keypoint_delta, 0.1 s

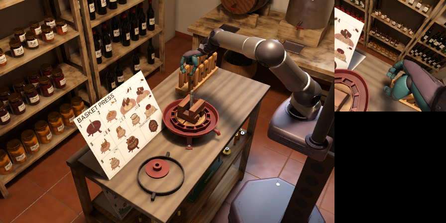R 102 913 1373, -13 97 -18, -82 0 57, 28, tips 15 26 124, 24 69 125, 6 69 125, -10 40 66, -21 39 60. Base. Camera 1119, 0 65 76, 100 0 0

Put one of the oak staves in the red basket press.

R495501565517505518510505524t500499500i500500500m500501500r500500500l500500500 B500500500
